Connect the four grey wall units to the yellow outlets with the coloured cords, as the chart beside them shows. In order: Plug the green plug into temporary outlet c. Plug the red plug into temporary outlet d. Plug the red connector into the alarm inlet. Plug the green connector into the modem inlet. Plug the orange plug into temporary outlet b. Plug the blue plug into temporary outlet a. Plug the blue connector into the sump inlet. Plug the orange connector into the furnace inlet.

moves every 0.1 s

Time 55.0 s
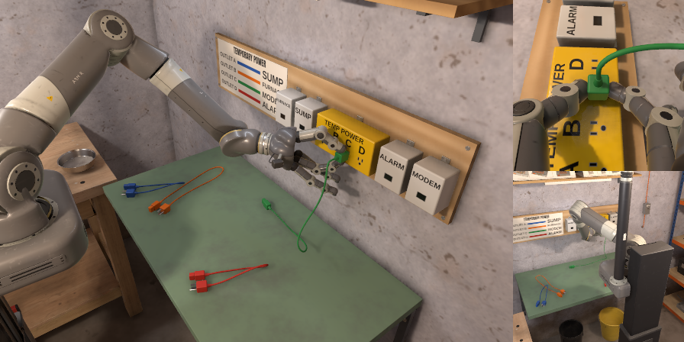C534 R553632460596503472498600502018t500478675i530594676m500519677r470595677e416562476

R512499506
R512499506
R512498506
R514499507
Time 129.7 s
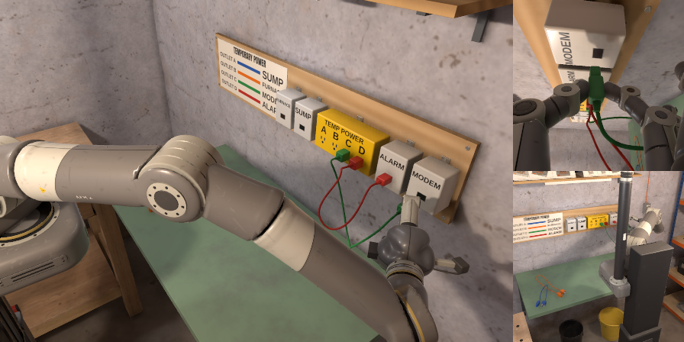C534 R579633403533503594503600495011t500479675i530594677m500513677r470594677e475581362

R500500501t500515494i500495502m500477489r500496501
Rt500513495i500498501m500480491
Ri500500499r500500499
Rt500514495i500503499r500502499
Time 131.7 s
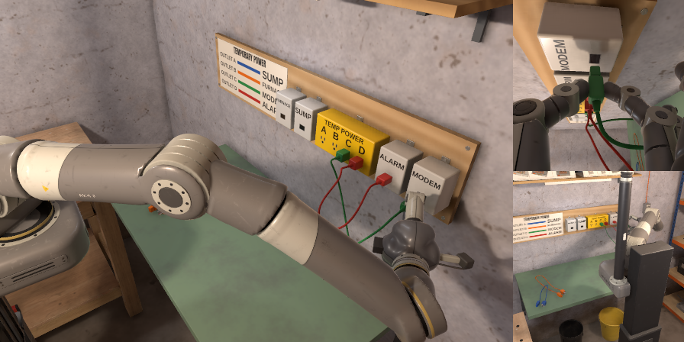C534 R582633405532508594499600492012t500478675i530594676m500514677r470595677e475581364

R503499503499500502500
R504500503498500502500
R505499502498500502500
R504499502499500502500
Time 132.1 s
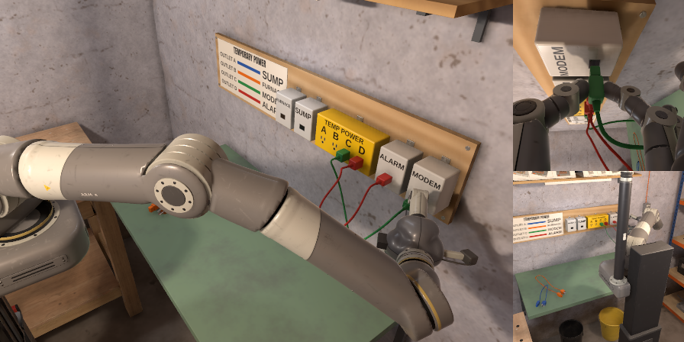C534 R584633406532511594496599489012t500478675i530594676m500514677r470595677e476582366

R503499503
R504499503
R504500503
R504500503
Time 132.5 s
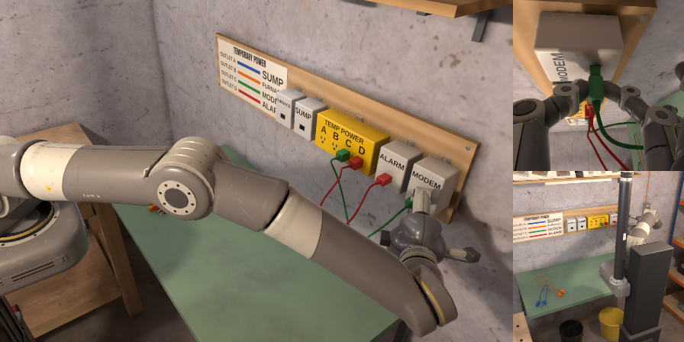C534 R585632408532512594496599489012t500478675i530594676m500514677r470595677e477584367

R504500504
R503500504
R504499504
R504499505t500516494m500477489
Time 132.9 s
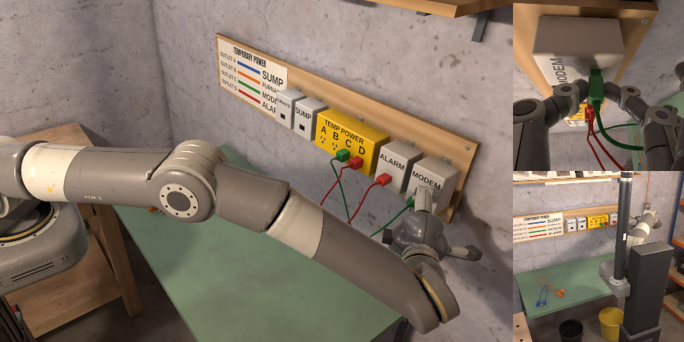C534 R587633409532512594495599489012t500478675i530594676m500514677r470595677e477585367

R504499507t500519493m500473487
R505499508500500500500t500522491m500469484
R505499508t500524489m500465480
R505498508t500527488m500461477
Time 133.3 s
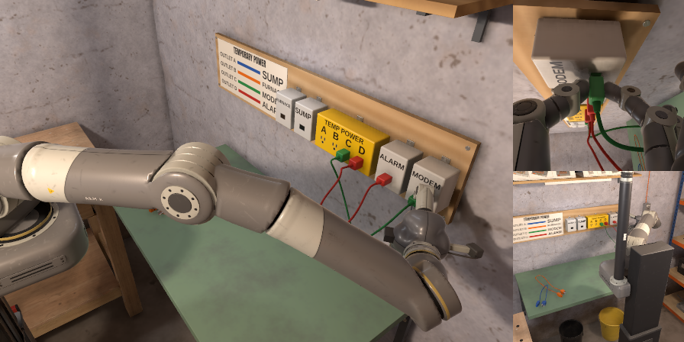C534 R587632410532512594495599489011t500479675i530594676m500514677r470595677e477587368

R507499510t500529485m500457473
R508499511t500529486
R509498512
R510498513
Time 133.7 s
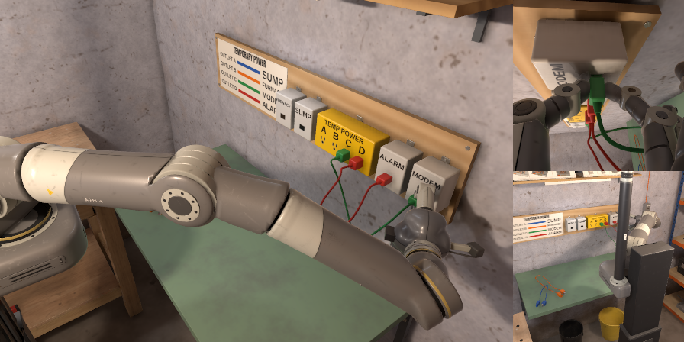C534 R588632410531512594495599489011t500480675i530594676m500514677r470595677e478588369

R502502502500500500500
hold
hold
hold
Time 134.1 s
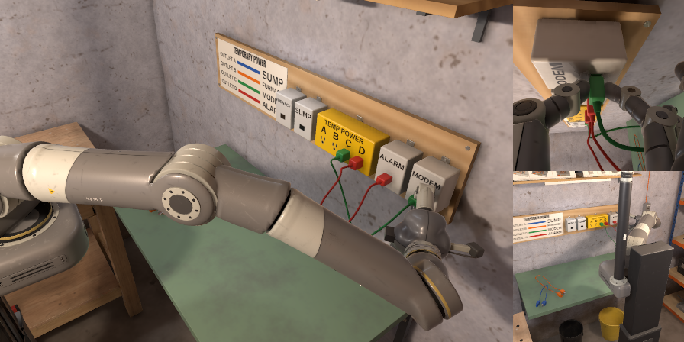C534 R588632410531512594495599489011t500480675i530594676m500514677r470595677e478588368

R503501503
hold
R503501502t500516493m500474488
R502501501t500502499m500497499
R501501500t500499500m500501500
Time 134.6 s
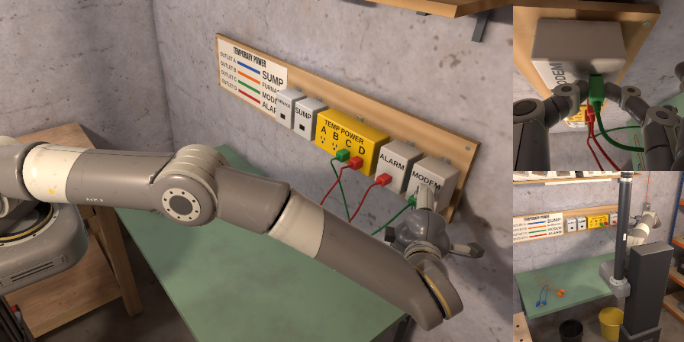C534 R588633410531512594495599489012t500479675i530594676m500514677r470595677e478588368

Rt500498500m500502500
R500500501501500500500t500497500m500503500
R499500500502500499500t500495500i500507497m500508500r500507496
R497500500503500499500t500494500i500518490m500509500r500517491
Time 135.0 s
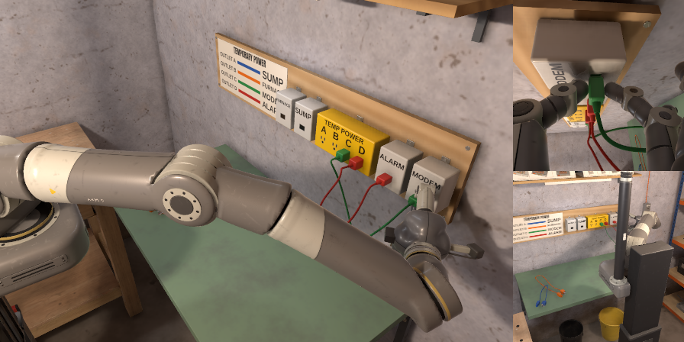C534 R588633410531511594496599490020t500475675i530595676m500518677r470595676e477588368

R496500499505500498500t500496501i500520489r500517491
R496500499505500498500t500500501i500519488m500503501r500516490
R497501499504500499500i500514490r500514489
R498500500503500499500t500501500i500510492r500510491
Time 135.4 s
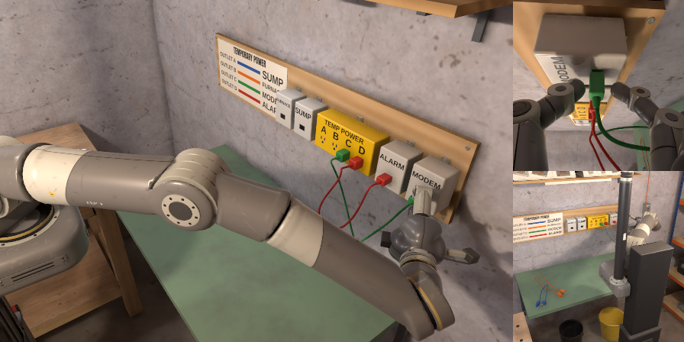C534 R586633409532504595498600497029t500472676i530618663m500525678r470614666e477589366

R499500500r500510491
Rr500507494
Ri500502498r500507494
hold
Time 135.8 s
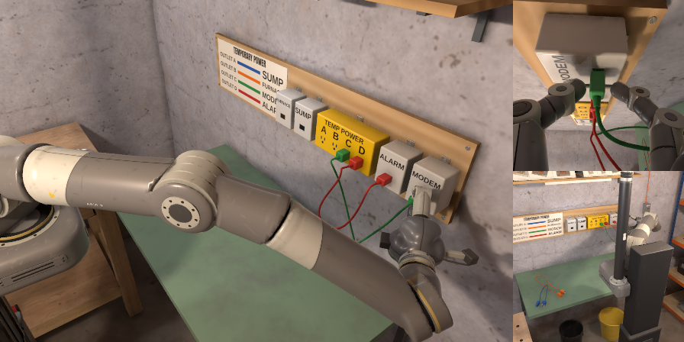C534 R586633409532502595499600498029t500473676i530624658m500525678r470620661e477589366

Rt500505500m500494500
hold
Rt500505500
Rt500505500m500494500
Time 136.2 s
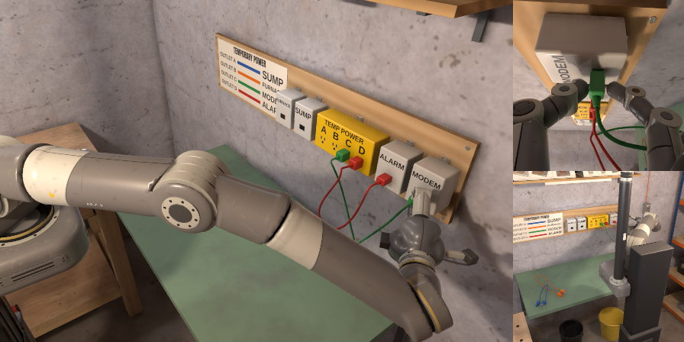C534 R586633409532502595499600498020t500477676i530625657m500519678r470623658e477589366

Rt500505500m500494500
Rt500499500m500494500
Rt500504498i500500501m500493497
Rt500516493i500495504m500476488r500498501
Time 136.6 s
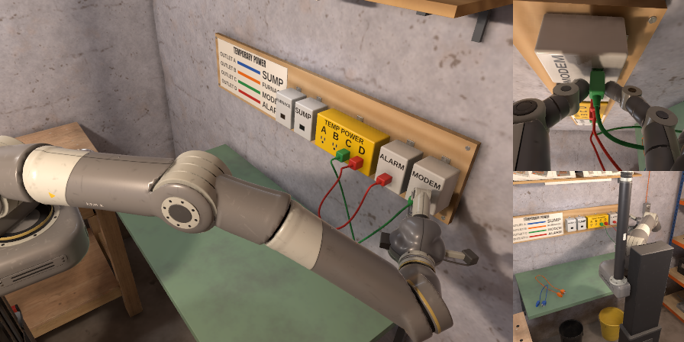C534 R586633409532503595499600498015t500478676i530625656m500516679r470623658e477589366

Rt500527488i500493506m500462478r500495504
Rt500531485i500490509m500458473r500492507
Ri500493505r500493505
Ri500495504m500457473r500494504
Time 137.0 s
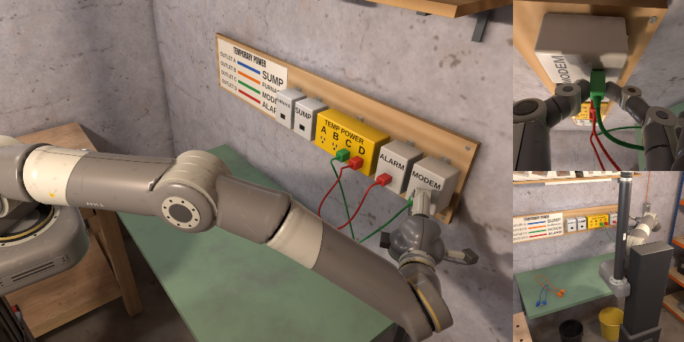C534 R586633410532503595499600498011t500480675i530613667m500515678r470613667e477589366

Ri500495504r500495503
Ri500493505r500493505
Ri500497502r500492505
hold
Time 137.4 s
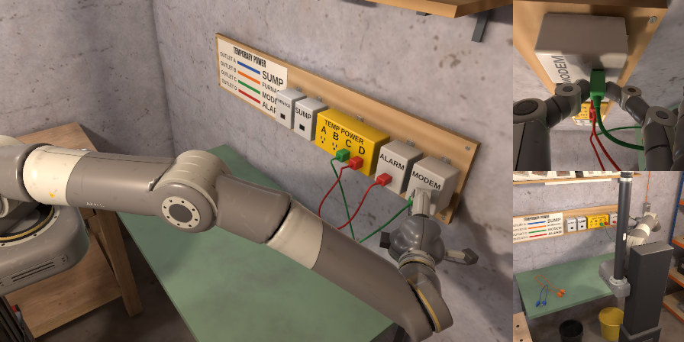C534 R586633410532503595499600498011t500480675i530606671m500515678r470605672e477589366

Ri500501499r500499500
Rr500499500
Rr500498501
Rr500495502
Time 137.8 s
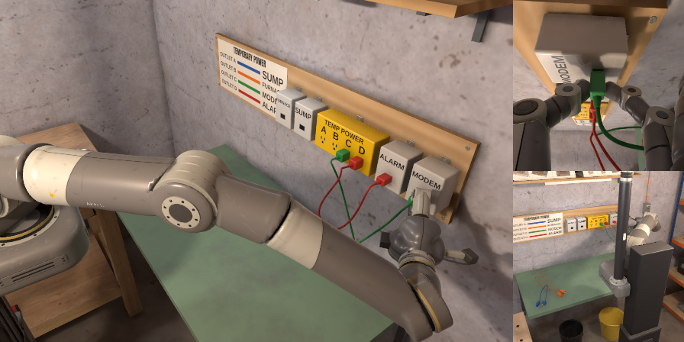C534 R586633410532503595499600498011t500480675i530603673m500515678r470602673e477589366

hold
R500500500r500496502
R501500502r500496502
R503499504
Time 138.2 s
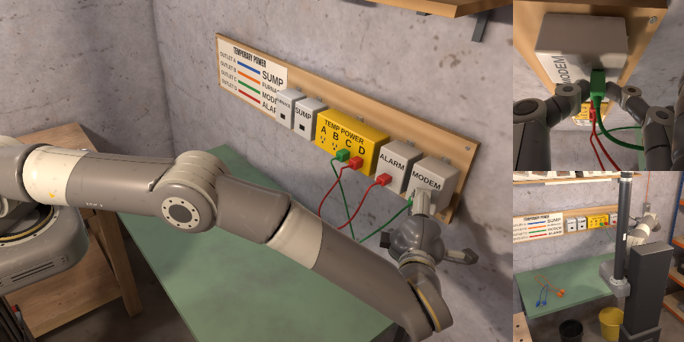C534 R586633410532503595499600498011t500481675i530603673m500515678r470597676e477590366

R504499505
R506499507
R507499509
R508499510
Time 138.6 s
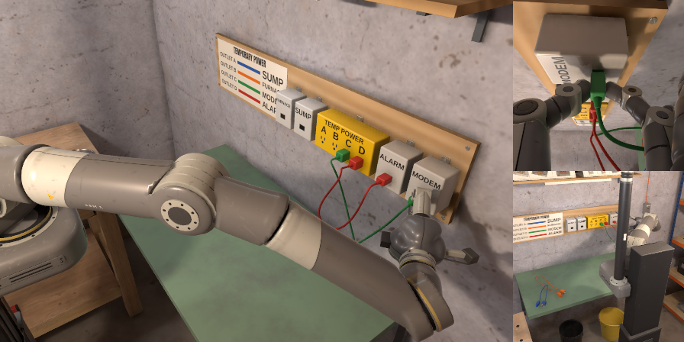C534 R586632410532503595498600498011t500481675i530603673m500515677r470596676e477591367

R510499511
R511499512
R510499512
R502502501500500500500
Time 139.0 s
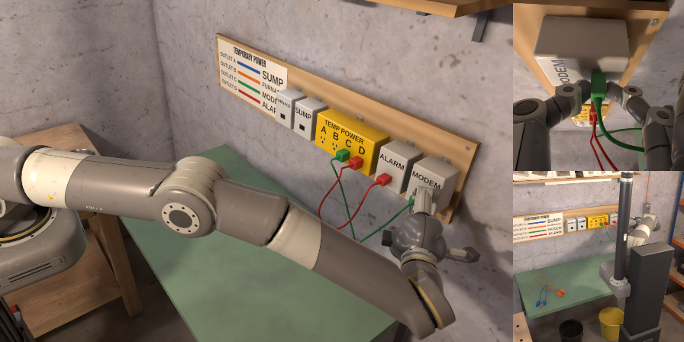C534 R587632410532503595499600497011t500481674i530603673m500515677r470595676e478593367

hold
hold
hold
R504502502
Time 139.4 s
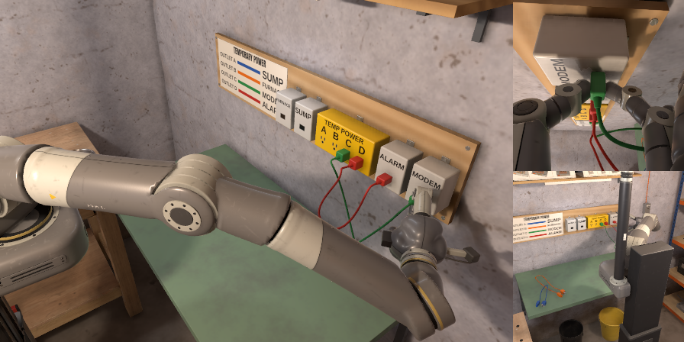C534 R587633410531503595499600498011t500481675i530603673m500515677r470595676e478592367

hold
R502501501
R500500500
R498500499
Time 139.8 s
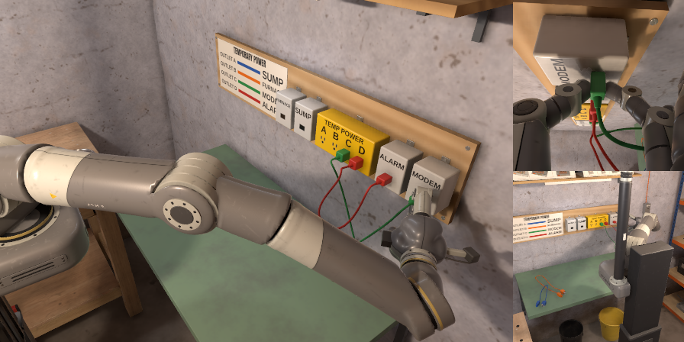C534 R587633410531503595499600497011t500481675i530603673m500515677r470595676e478591367

hold
hold
hold
R500500500t500515494i500503498m500476489
R501500500500500501500t500501500i500501500m500499500
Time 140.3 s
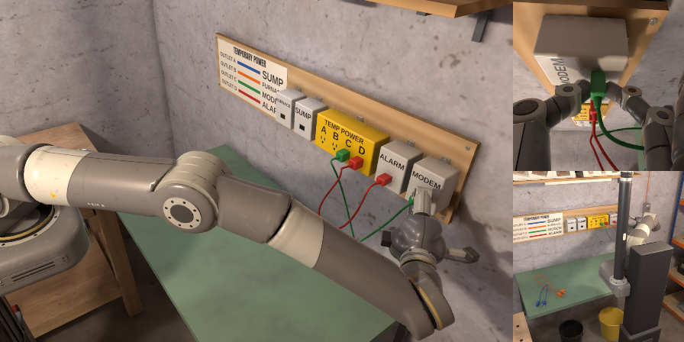C534 R587633410532503595499600497011t500481675i530603673m500515678r470595676e477590367

Rt500498500m500501500
Rt500497500m500502500
R498500496t500497499m500503499
R494499491t500492500i500506496m500510500r500508496
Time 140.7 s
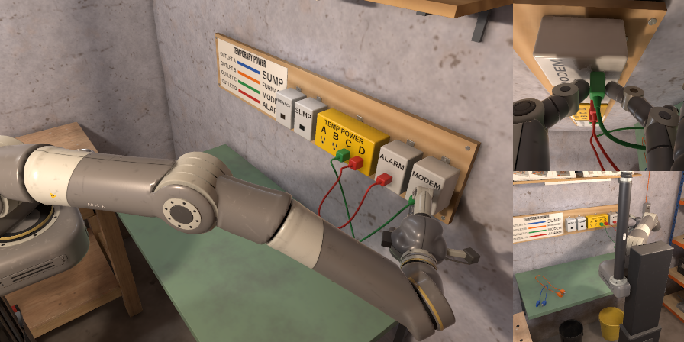C534 R587633410532503595498600497017t500477675i530603673m500518678r470595676e477590366

R489499481t500489500i500513491m500510500r500517491
R483499473499499500500t500493501i500516488r500521487
R472501470497497500500t500497501i500512491r500519487
R462503473494494499500i500510492r500511491
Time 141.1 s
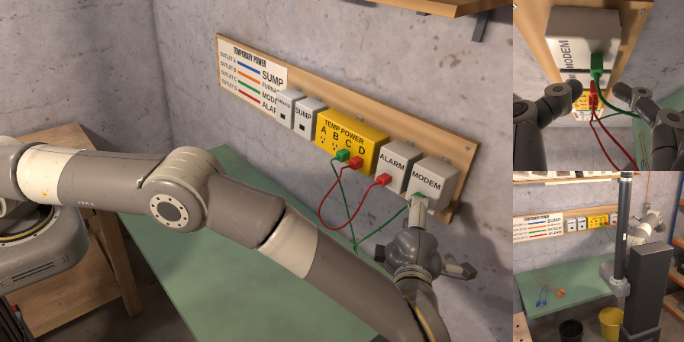C534 R579633399531505595498600495035t500469676i530618663m500527678r470614666e475583361

R454505484490491499500i500506495r500509492
R450507496487488500500i500504496r500505496
R448508503486487501500r500505496
R448509505486487501500i500503497r500503497
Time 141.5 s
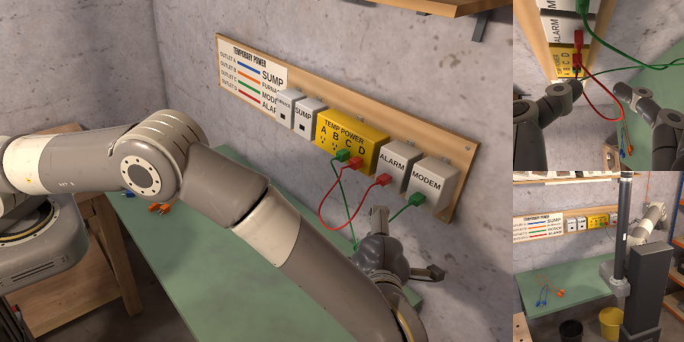C534 R558636395518521596500598478035t500469676i530620661m500528678r470620661e469566359

R448510506485486500500i500503497r500505496
R449509507485486500500i500503497
R449509508485486501500i500503497
R449510511485486501500i500503497
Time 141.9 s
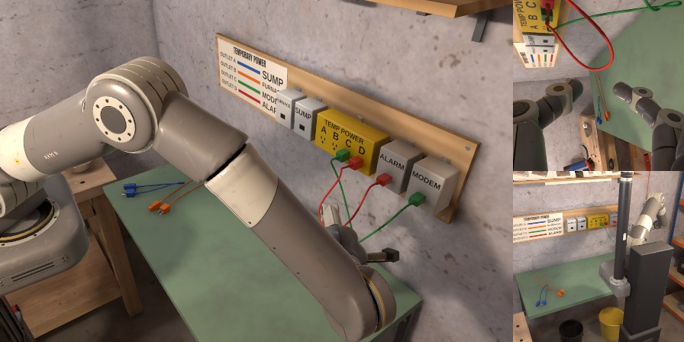C534 R535641397501542591506591458035t500470676i530619662m500528678r470624657e463550364

R452512518486487500500i500506495
R456513526486487500500
R462514534487488501500i500504497
R468515540488489501500i500503497
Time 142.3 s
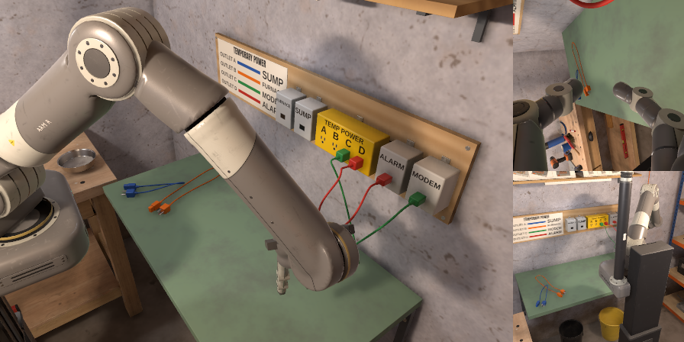C534 R515647407487559580514581443035t500470676i530623658m500528678r470625657e457538376

R470516543488490501500
R471515544488490501500
R471515544489491500500
R474514541490492500500
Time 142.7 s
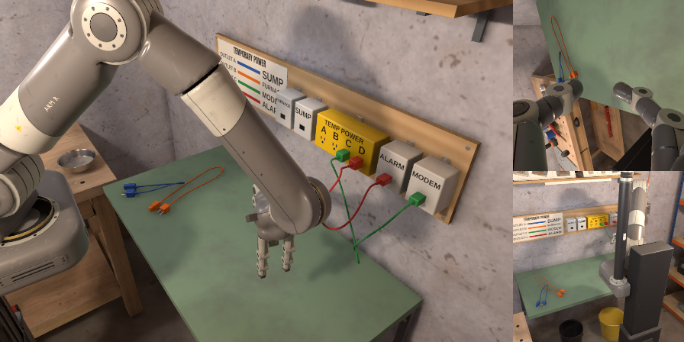C534 R502654426476571566522571433035t500470676i530624657m500528678r470625657e454532391

R484509525494495500500
R495502508
hold
hold
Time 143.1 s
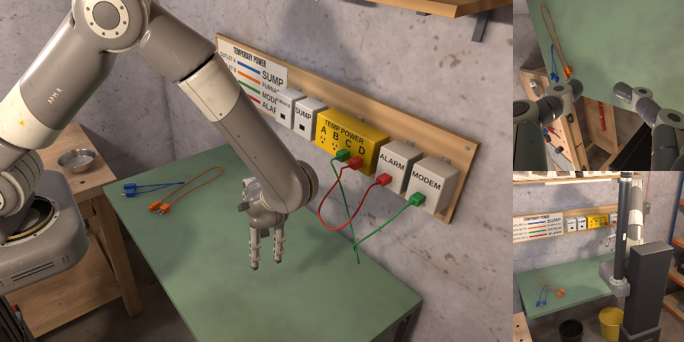C534 R498657432473574561526567430035t500470676i530624657m500528678r470625657e452530396

R488507519495496500500
R475514538491492500500
R470516547489491500500
R471515545489491500500
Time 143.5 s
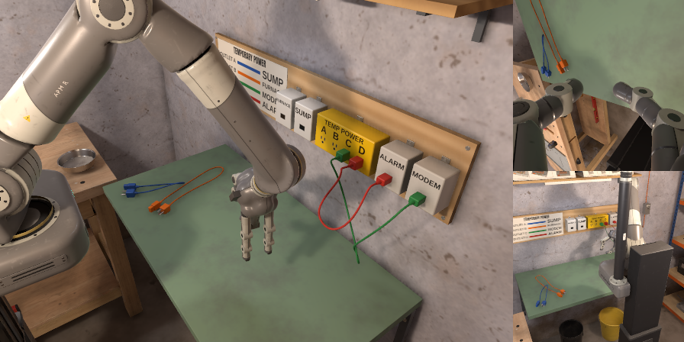C534 R489662445468580550532559426035t500470676i530625657m500528678r470625657e449529407

R472515542489491500500
R471516542489491500500
R471516544489492500500
R471515544490492499500
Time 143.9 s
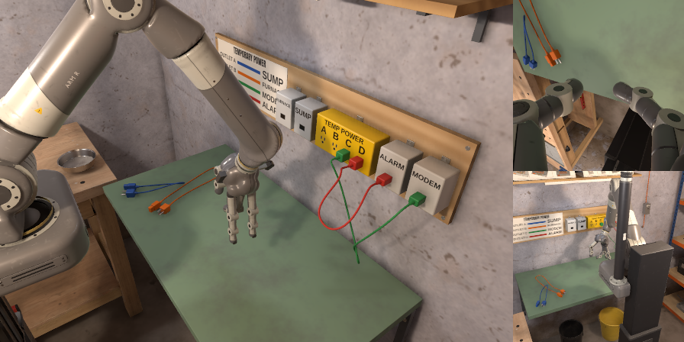C534 R476669463462587532542547422035t500470676i530625657m500528678r470625657e445531423

R471516544490491499500
R471516544490491500500
R471516544489491500500
R471516543489491500500
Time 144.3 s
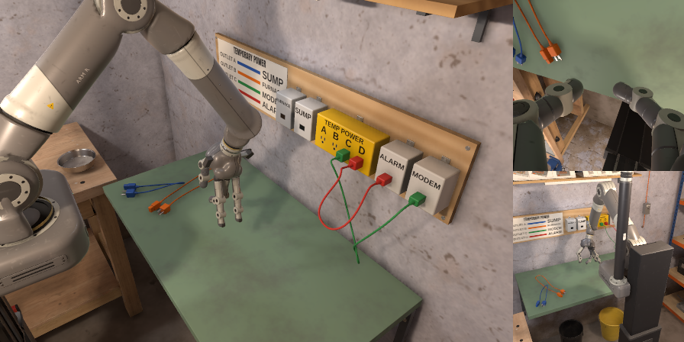C534 R463676482459590512552534422035t500470676i530625657m500528678r470625657e438536442

R469516542489491500500
R467516540488490500500
R466515537487488499500
R466515534486488499500
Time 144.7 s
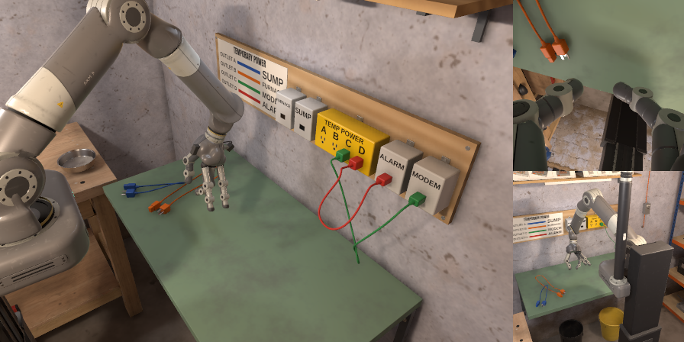C534 R449683499459591488565520426035t500470676i530625657m500528678r470625657e429547460

R466514532486488500500
R467514530486488500500
R467515529486489500500
R467517528487489500500
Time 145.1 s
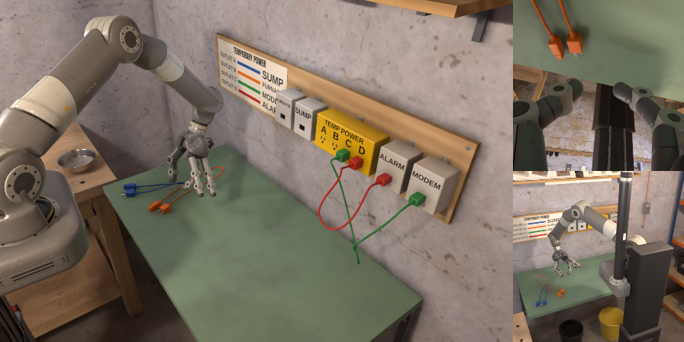C534 R434689512464585462577504436035t500470676i530625657m500528678r470625657e418565476

R470523522488490501500
R475528515491492501500
R485527505495496501500
R493521498
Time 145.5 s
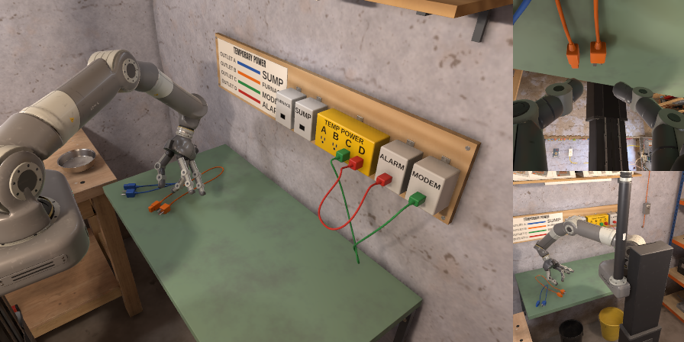C534 R424700519469578446584496446035t500470676i530625657m500528678r470625657e412586484

R498512496501500500500
hold
hold
R501506497502500500500
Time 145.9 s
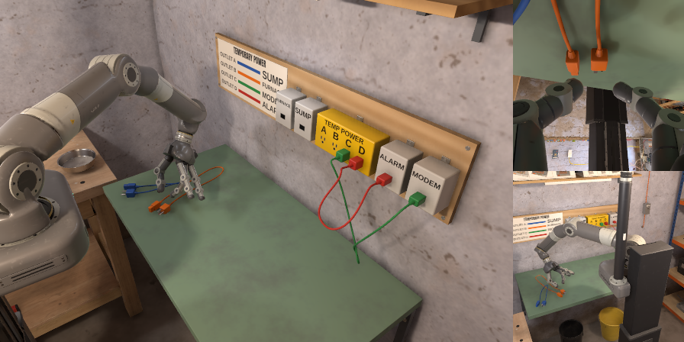C534 R423703518469579446584496446035t500470676i530625657m500528678r470625657e411587484

R501513493504500499500
R500518491505500499500
R499520491506500499500
R498520492
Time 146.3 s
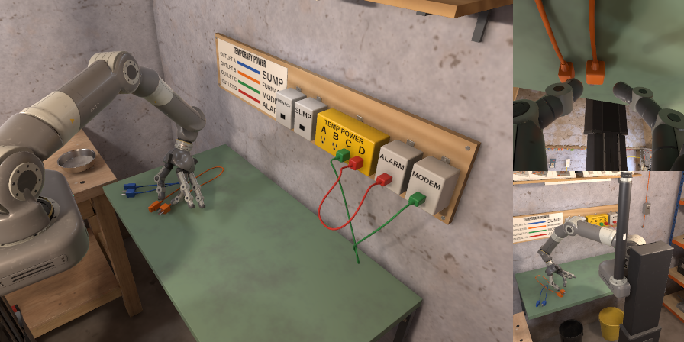C534 R423710514470582452584499446035t500470676i530625657m500528678r470625657e412585484

R498517495503500499500
R498514497
R498509498
hold
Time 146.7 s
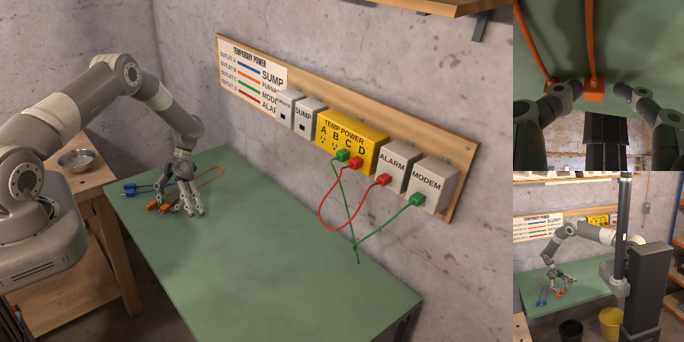C534 R422716513471584454584500446035t500470676i530625657m500528678r470625657e412587484

R500502499
hold
hold
R498502499t500505500m500495500
R496503499
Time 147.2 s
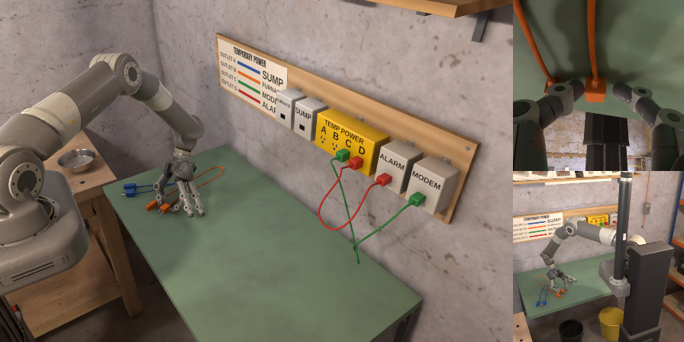C534 R422716513470584454584500446031t500472676i530625657m500526678r470625657e412586484

Rt500505500
Rt500504500m500495500
Rt500504500m500495500
Rt500504500m500495500
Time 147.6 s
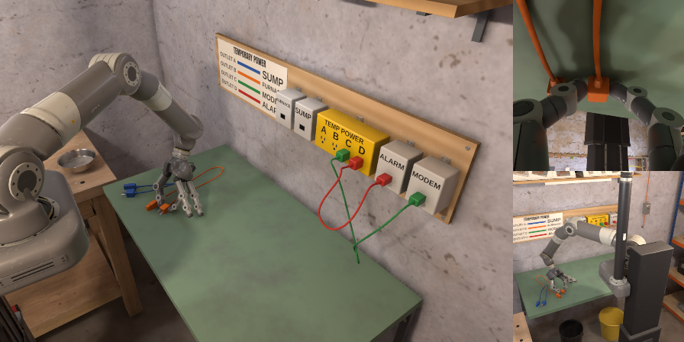C534 R421716513470584455584500446022t500475676i530625657m500521678r470625657e412586484

Rt500504499i500499501m500493498r500499501
R500502498t500515494i500494505m500476489r500495504
R501496498t500526488i500493506m500461479r500493506
R502488499t500530486i500492506m500458475r500493506
R503475502t500527487i500492506m500460478r500492506
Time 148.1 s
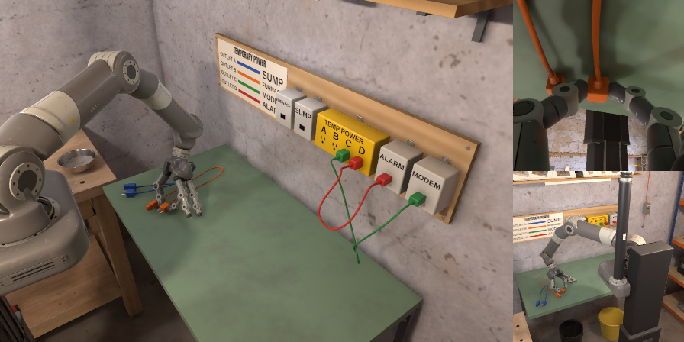C534 R421714513471584454584500446018t500478675i530618662m500519677r470619662e412584484

R504466502499498500500t500521491i500492506m500468484r500492506
R510461498497493500500t500516494i500492505m500475489r500492506
R516461495496489500500t500517494i500492505m500473488r500492505
R520469492495485501500t500520492i500492505m500469485r500492505
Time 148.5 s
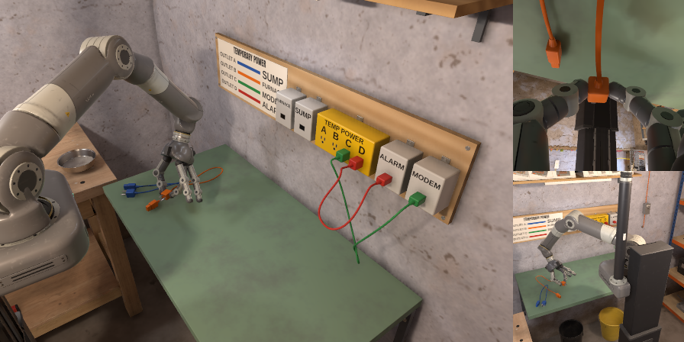C534 R426698513475583450589498454019t500477675i530608669m500519677r470610669e410574482

R521479489494483501500t500523490i500492505m500465482r500493504
R522485488494482500500t500526489i500492505m500461479r500493504
R521486487494482500500t500529487i500492504m500457476r500494503
R521486487494483500500r500495502
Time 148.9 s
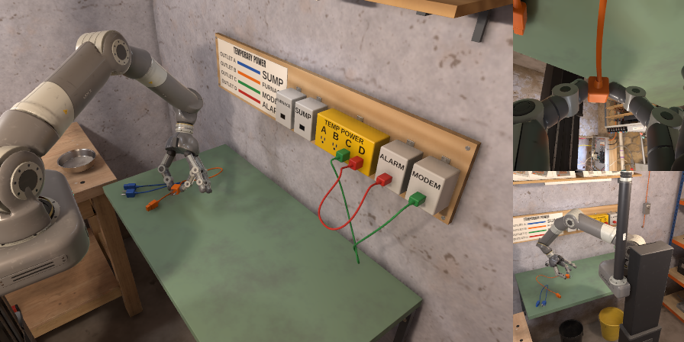C534 R435690507489578439598496478018t500478675i530599674m500519677r470601674e409572482

R522485487494483500500t500528487r500496502
R522485487494482501500i500497501r500496502
R521486487494482501500
R520486488493483501500
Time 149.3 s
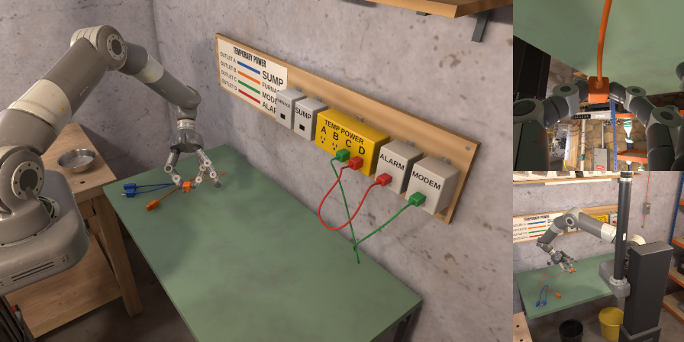C534 R445684502506573432600497505018t500478675i530595676m500519677r470596676e406569481

R521486488492484501500
R522486488491484502500
R521486487491485503500t500526488m500460478r500498500
R520486487490485504500m500459477
